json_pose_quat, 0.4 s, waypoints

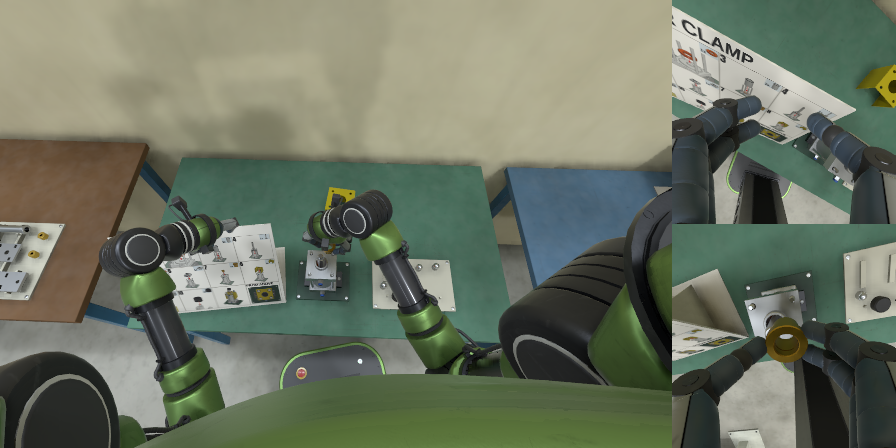R 395 -48 282, 9 1 -100, -32 -95 -4, 28, tips 0 -22 145, 12 23 146, -12 22 146. L 443 203 341, 40 -2 -92, 29 -95 14, 39, tips 0 29 146, 12 -27 146, -12 -28 146. Base. Camera 94 -12 1001, 44 -8 -89, -19 -98 0
{"right": {"position": [0.395, -0.048, 0.282], "rotation": [0.012, -0.985, 0.164, -0.045], "gripper": 0.028, "thumb": [0.000, -0.022, 0.145], "index": [0.012, 0.023, 0.146], "middle": [-0.012, 0.022, 0.146]}, "left": {"position": [0.443, 0.203, 0.341], "rotation": [0.041, 0.966, 0.157, 0.201], "gripper": 0.039, "thumb": [0.000, 0.029, 0.146], "index": [0.012, -0.027, 0.146], "middle": [-0.012, -0.028, 0.146]}, "base": [0.000, 0.000, 0.000]}

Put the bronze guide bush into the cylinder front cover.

{"right": {"position": [0.389, -0.023, 0.278], "rotation": [-0.010, -0.987, 0.159, 0.001], "gripper": 0.013, "thumb": [0.000, -0.013, 0.142], "index": [0.012, 0.016, 0.145], "middle": [-0.012, 0.014, 0.144]}, "left": {"position": [0.442, 0.203, 0.341], "gripper": 0.040, "middle": [-0.012, -0.029, 0.147]}}
